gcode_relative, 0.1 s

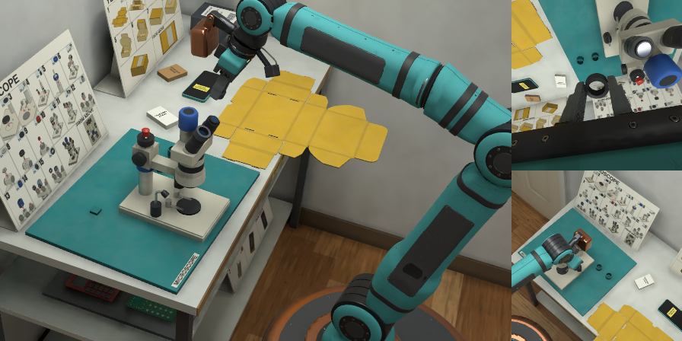R 485 -147 305, 34 -7 -94, 21 98 0, 32. Camera 249 1182 1158, 8 -78 -62, -98 -18 10

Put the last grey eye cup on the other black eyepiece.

G91 G1 X-3.9 Y15.3 Z0.7 A-0.1 B-0.8 C-0.1 S21.9
